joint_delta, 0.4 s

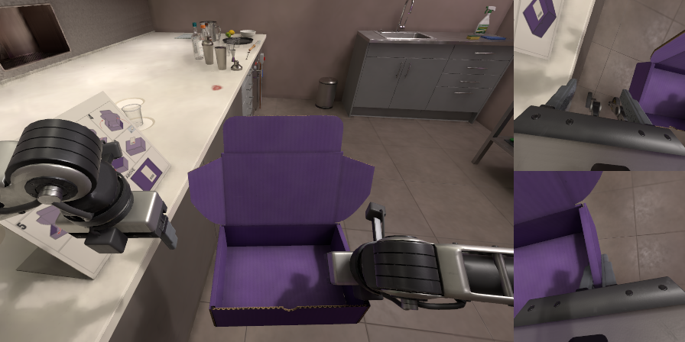R joints 58 56 -88 135 -149 82 -96, 373 -175 69, 49 0 -87, 0 -100 -1, 9. L joints 69 53 -66 135 -109 100 -105, 362 180 179, 26 0 -97, 0 -100 0, 80. Torso joints 474. Base. Head -1 38. Camera 126 -2 510, 79 -1 -62, -2 -100 0

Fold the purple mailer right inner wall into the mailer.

R500500501503499501502491 L500503501505500500502500 B478500493
